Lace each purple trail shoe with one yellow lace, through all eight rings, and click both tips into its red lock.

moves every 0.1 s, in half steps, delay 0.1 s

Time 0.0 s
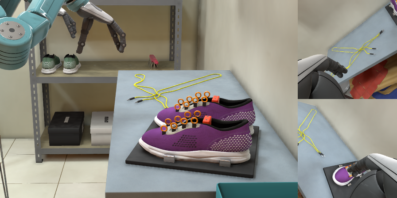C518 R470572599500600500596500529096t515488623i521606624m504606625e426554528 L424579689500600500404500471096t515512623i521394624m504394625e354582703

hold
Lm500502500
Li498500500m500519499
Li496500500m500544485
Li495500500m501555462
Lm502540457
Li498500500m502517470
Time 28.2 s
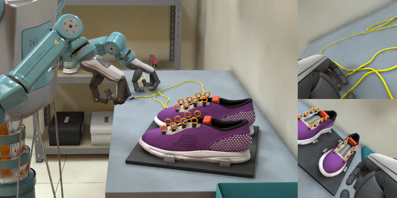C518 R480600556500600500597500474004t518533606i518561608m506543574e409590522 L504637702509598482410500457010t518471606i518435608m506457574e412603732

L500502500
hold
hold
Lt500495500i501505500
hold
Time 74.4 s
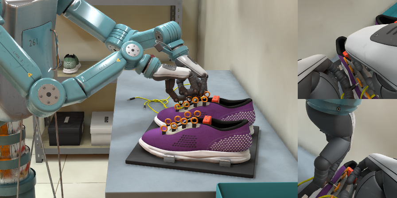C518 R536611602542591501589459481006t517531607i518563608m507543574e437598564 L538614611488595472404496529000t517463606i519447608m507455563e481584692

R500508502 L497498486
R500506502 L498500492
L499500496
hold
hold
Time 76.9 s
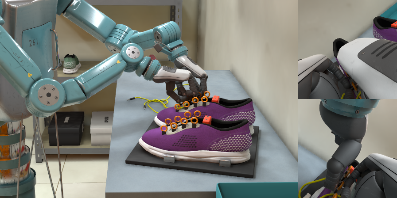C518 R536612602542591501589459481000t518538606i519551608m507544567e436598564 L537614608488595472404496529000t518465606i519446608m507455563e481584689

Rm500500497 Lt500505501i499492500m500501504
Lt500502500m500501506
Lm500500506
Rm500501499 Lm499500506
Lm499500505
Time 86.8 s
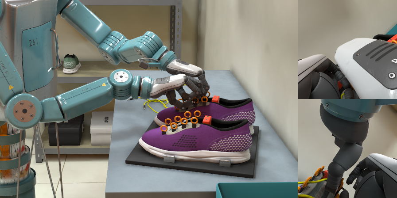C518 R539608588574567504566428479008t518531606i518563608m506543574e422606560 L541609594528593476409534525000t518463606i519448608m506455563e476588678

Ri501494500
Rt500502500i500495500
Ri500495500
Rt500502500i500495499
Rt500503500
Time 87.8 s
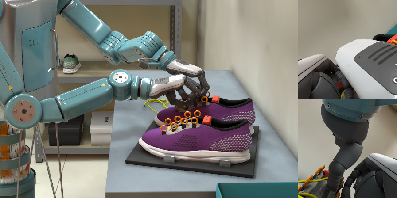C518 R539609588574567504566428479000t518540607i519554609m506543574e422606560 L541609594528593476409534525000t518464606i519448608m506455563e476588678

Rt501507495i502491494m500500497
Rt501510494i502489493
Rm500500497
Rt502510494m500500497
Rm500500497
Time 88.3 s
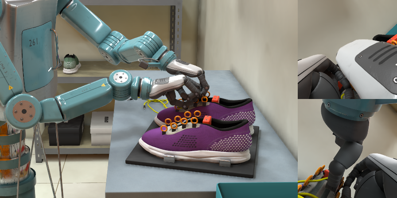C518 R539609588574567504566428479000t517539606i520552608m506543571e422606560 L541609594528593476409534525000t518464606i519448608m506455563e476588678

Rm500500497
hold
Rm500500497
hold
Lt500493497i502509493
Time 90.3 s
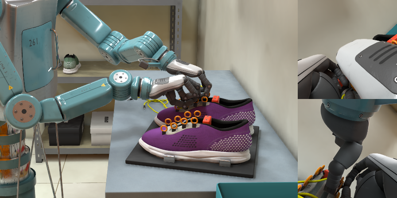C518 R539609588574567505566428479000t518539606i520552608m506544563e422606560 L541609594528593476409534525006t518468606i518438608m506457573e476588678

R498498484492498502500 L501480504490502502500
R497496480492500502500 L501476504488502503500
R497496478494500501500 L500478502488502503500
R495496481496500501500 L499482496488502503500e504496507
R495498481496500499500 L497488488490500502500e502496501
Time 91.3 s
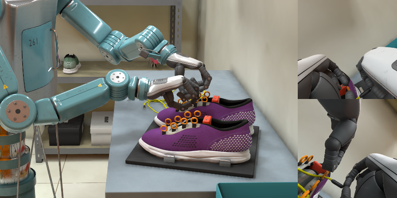C518 R537607579573569499568428486000t518539606i520552608m506544563e420604551 L540603589524589462408533522006t518468606i518438608m506457574e476588678

R498482492494500501500t503510494m500501499 L494502477494500501500
R499484496494500501500 L495506481
R500490498 L496510484
R500494498 L498512490498500500500
L499508494
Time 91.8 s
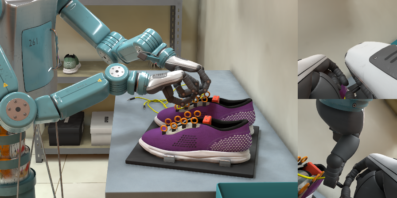C518 R537604577572570495569428490000t518539606i520552608m506545562e422602548 L538604583523588458408533520006t518468606i518438608m506457574e475588674

L500504498
hold
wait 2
L498498499t500495500i501505500
hold
L497498497i500505500
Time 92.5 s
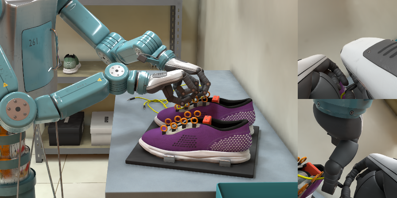C518 R536603577572570495569428490000t518539606i520552608m506545562e422602548 L538605583523588458408533520005t518467606i518439608m506457574e474589673

L500498498t500503500i500505500
Li500505500
Li501505500
Lt500498499i500501498
Lt501494498i501503497m500500498
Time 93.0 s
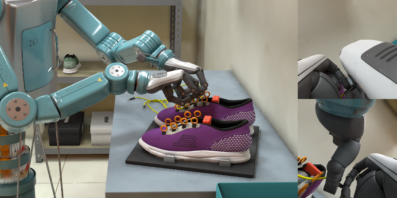C518 R536603577572570495569428490000t518539606i520552608m506545562e422602548 L538604582523588458408533520001t517468606i519447608m507457574e474589673

Lt501492497i501505496m500500497
Lm500500497
Lt501494497i501506497m500500497
Lm500500497
Lt500494497m500500497
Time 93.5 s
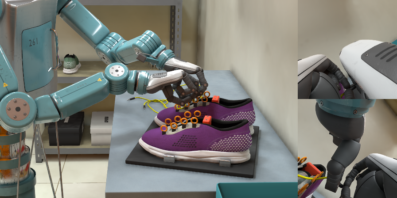C518 R536603577572570495569428490000t518539606i520552608m506545562e422602548 L538604582523588458408533520000t518464606i519447607m507457570e474589673

Lt500493497m500500497
Lm500500497
Rt501505497i500495497 Lt501491496i502509495m500500497
Rt499500500i500499500 Lt501490495m500500497
Rt500499500i500501500 Li502510494m500499498
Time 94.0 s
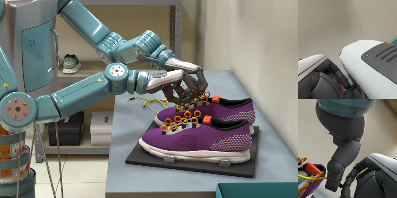C518 R536603577572570495569428490000t518539606i520552608m506545562e422602548 L538604582523588458408533520000t518464606i519447607m507456565e474589673

Rt500498500i500502500 Lt501489495m500499498
Rt500497500i500503500 Lt501491496i502509495m500499499
Rt500497500i500503500 Lt500495498i501506497m500499499
Rt500493500i499509500m500499504 Lt500496498i501505497
Rt500495500m500498507
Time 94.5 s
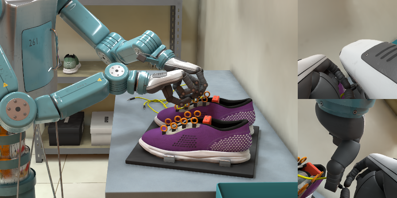C518 R536603577572570495569428490000t518535607i520556608m506545563e422602548 L538604582522588458408533520000t517464606i519448608m507455563e474589673

Ri498506500m500498507
Rm500499507
Rm500500505
hold
R500500498 L502498501502500500500
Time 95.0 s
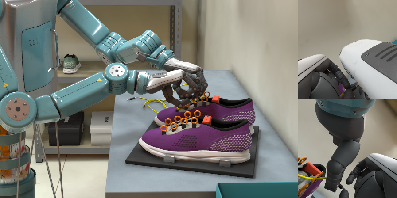C518 R536603577572570495569428490007t518531607i518563608m506543573e422602548 L538604582523588458408533520000t517464606i519448608m507455562e474589673

R498498492e501494485 L508496506504500501500
R497496486m500500501e500494482 L516488517509502504500
R496494484 L531480532516502508500
R497494486 L539476550520500516500
R498496492 L538480569516500525500
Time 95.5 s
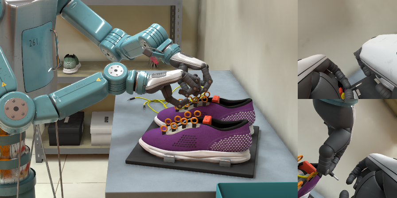C518 R536602574572570495569428490007t518531607i518563608m506543574e421602545 L542602587519592465407528524000t517464606i519448608m507455562e478585673

L534482580511502528500
R500500500 L534478586507502527500e530464544
L536468586503500522500
L540456585502500516500
L542450584501500512500
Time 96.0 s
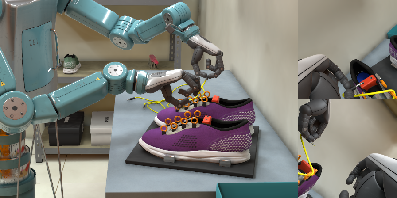C518 R536602573572570495569428490007t518531607i518563608m506543574e421601544 L552594611497596473403504526000t517464606i519448608m507455562e487574684

L544448586500500510500
L542448586502500508500
L544448584502500508500
L543448582502500508500t501495498i501506496
L540450577500500508500
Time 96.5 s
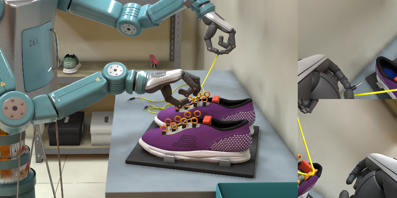C518 R536602573572570495569428490007t518531607i518563608m506543574e421601544 L562582631490596473403497526000t517464606i519448608m507455562e491566691

R503498503500500502500 L525464551500500506500
R506496507502500508500 L505486513501500504500t501494497i502507495
R514494515504502516500 L486508468
R523490525508504523500 L469526433i501508495
R529488534510504531500 L459540417
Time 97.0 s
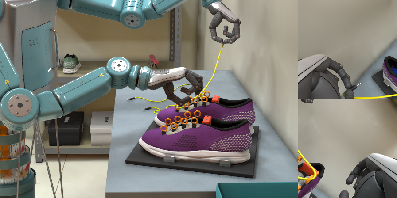C518 R537601576566575496574434488007t518531607i518563608m506543574e424599544 L564577635486595474404493526000t518464606i522448608m507455562e493559692

R532486537509504535500 L459548417
R533486543509502535500 L464560431t502493497
R533490551508502531500 L471578450e484540485
R529496559506502523500 L477590465t501492496i500508494
R524504562503502514500 L483594473
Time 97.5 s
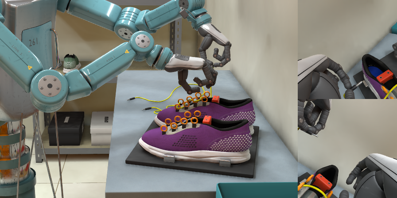C518 R546599589541591501590460481007t518531607i518563608m506543574e444588557 L554596617486596474404493526000t518465607i521448608m507455562e488571685

R517514551 L485580475
R510522533 L488558476
R504524516 L490534478
R500518506 L494516485t501493497i500507495
R500510502 L498506492t501495498i500505496
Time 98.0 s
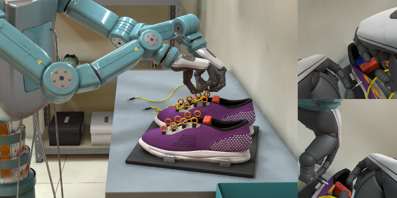C518 R548604597539592502590462480007t518531607i518563608m506543574e446587564 L551609611486595474404493526000t518465607i520448608m507455562e485577682

Li501505497
hold
hold
hold
R500502500 L500498494504502499500
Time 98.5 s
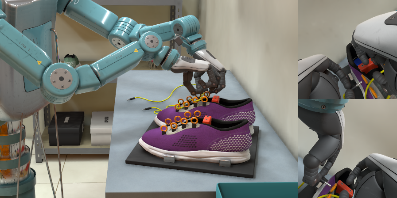C518 R548604597539592502590462480007t518531607i518563608m506543574e446588564 L551609611486595474404493526000t518465607i520448608m507455562e485577682

R500504502 L500498490510504498500
R501508506e504498499 L498498484510504498500
R502510508 L498498482
R501510506 L495498481502500500500
R501508504500500498500 L495498481
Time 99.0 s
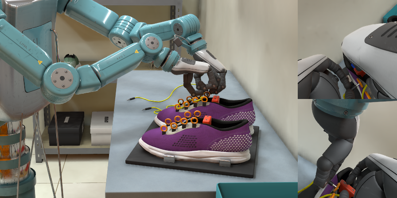C518 R548606598539592502590462480007t518531607i518563608m506543574e447588564 L551609607487597479404493528000t518465607i520448608m507455562e485575678

R500508502 L496500484
R500506502 L498500490
R500504502 L499500496
hold
hold
hold
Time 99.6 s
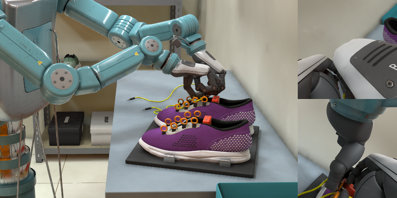C518 R549608599540592502590461480007t518531607i518563608m506543574e446588565 L550609605487597479404493527000t518465607i520448608m507455562e485574676

Rt499505500i500494500
R500502500
Rt500504500i501494500
Ri501494500
Rt500501500i501494500
Rt500501500i501494499
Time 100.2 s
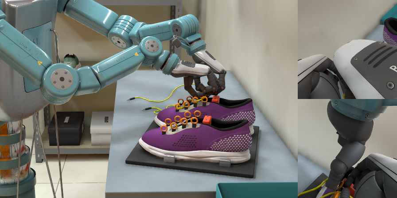C518 R549608599540592502590461480000t518536607i519555609m506543574e446588565 L550609605487597479404493527000t518465607i520448608m507455562e485574676

Rt500503500i501494498
Rt500503500
Rt500500499i500499499
Rt501505497i501495497m500500499
Rt501509495i501491494m500500497
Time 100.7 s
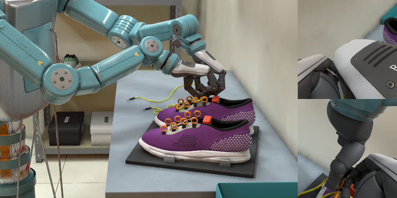C518 R549608599540592502590461480000t518537607i520551608m506543574e446588565 L550609605487597479404493527000t518465607i520448608m507455562e485574676

Rt501512494i502489493
Ri501489492m500500497
Rm500500497
Rm500500497
Rm500500497
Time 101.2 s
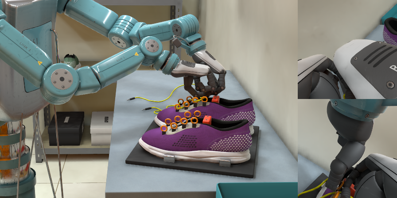C518 R549608599540592502590461480000t517538607i520551608m506543570e446588565 L550609605487597479404493527000t518465607i520448608m507455562e485574676

Lt501496498i500504497
Rm500500497 Lt500498499i500502499
Lt500501500i500499500
Rm500500497
Lt500502500i500498500
Lt500503500i500497500
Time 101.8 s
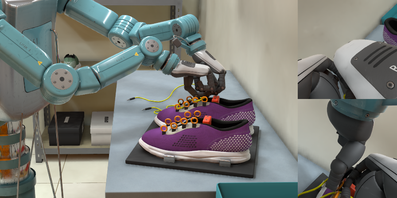C518 R549608599540592502590461480000t517538607i520551608m506543564e446588565 L550609605487597479404493527000t518466607i520447608m507455562e485574676

Rm500501499 Lt500505500i500493500m500500501
Li499492500m500501505
Lt499500500i498494500m500502507
Lm500502508
Lm499500506
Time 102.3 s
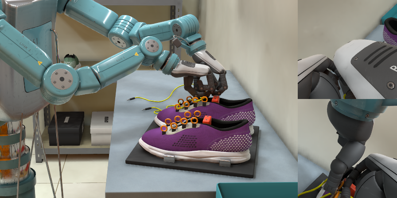C518 R549608599540592502590461480000t517538607i520551608m506544563e446588565 L550609605487597479404493527007t518470607i519439608m507456568e485574676

Lm499500504
Lm500500502
R500498498498500500500 L500496500496500501500m500500502
R499496494492500502500 L500494502493500504500
R498494490485500506500 L501490504483498506500
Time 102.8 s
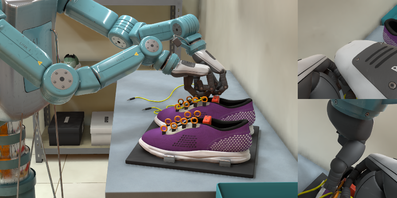C518 R548608598539592501590461480000t517538607i520551608m506544563e446588565 L550608605486597478404493528007t518469607i518438608m506457574e485574676

R497492486480500509500 L501484506476498510500
R497488486477500514500 L501482506472498511500
R497486486475502516500 L503482503472498511500
R497486486476504518500e528460505 L500488494476500512500
R496486484478506520500e529456499 L498490484479500514500
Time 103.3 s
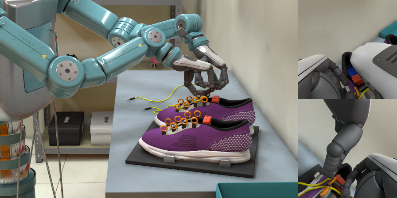C518 R547605594529594483594468486000t517538607i520551608m506544563e450584565 L550604605478588457405490528007t518469607i518438608m506457574e485577680

R498486482485504514500e521466495 L494492477481502513500
R496488483491500504500 L494494477482502511500
R496488484496496493500 L495494479486500501500
R495488489501492481500 L493496479490496492500
R496490493506490474500 L491496482496492483500
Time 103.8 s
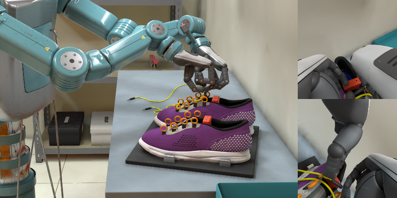C518 R546602590526593473595471489000t517538607i520551608m506544563e453578563 L549602599472579445405488530007t518469607i518438608m506457574e484577678

R497492495508490473500 L490496484501490477500
R498496499505494480500 L493498487501492479500
R500498500502496491500 L495502489501494485500
L498508492
R500500500500500500500 L499506494501500498500
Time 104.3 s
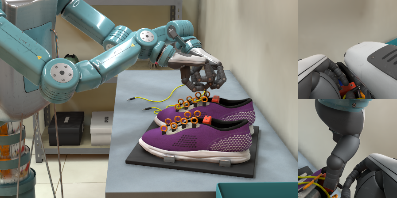C518 R546600589542588479590456494000t517538607i520551608m506544563e448584556 L547602595489581443403503524007t518469607i518438608m506457574e480584679

L499504496
R500500500
hold
L500500500
hold
Lt500495499i500505500
L498502499
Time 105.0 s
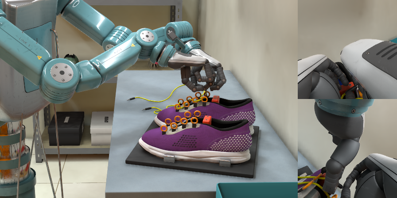C518 R546600589542588479590456493000t517538607i520551608m506544563e448584556 L547602595489582444403503524006t518469607i518438608m506457574e480584679

Li500505500
Lt500498500i501505500
Lt500503500i501505500
Li501505499
Lt500500499i500502499
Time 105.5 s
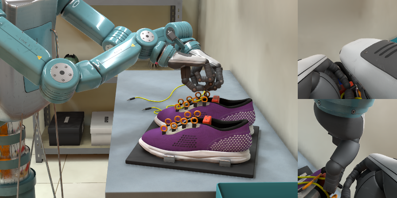C518 R546600589542588479590456493000t517538607i520551608m506544563e448584556 L547603594489582444403503524000t517466606i519446608m506457574e480584679

Lt500496499i500503498m500500498
Lm500500497
Lt501496499m500500497
Lt501496499i501504498m500500497
Lt501495498i501505497m500500497
Lm500500497
Lt500494497i501506496m500500497
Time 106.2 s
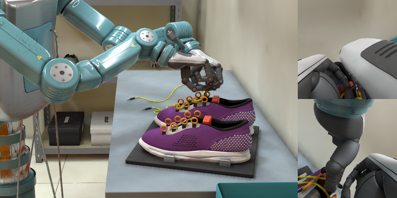C518 R546600589542588479590456493000t517538607i520551608m506544563e448584556 L547603594489582444403503524000t518464606i519447608m506457569e480584679

Li501507496m500500497
Rt501509495i501491494m500501499 Lt501493497m500500497
Rt500503498i500496498m500500499 Lt501492496i502508495
Rt500499500i499500500m500499500 Lt501491496m500499498
Ri500501500m500499501 Li502509495
Rt500498500i500503501m500500501 Lt501491495i500510493
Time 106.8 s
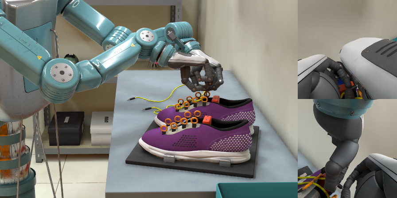C518 R546600589542588479589456493000t517537607i519550608m506544563e448584556 L547603595489582444403503524000t518463606i522447609m506456565e480584679

Rt500497500i500504501
Rt500494500i499508500m500500502 Lt502490495i503511493m500500499
Rt500495501i499508499m500499506
Rt500498500m500499507
Rt500501500m500500506
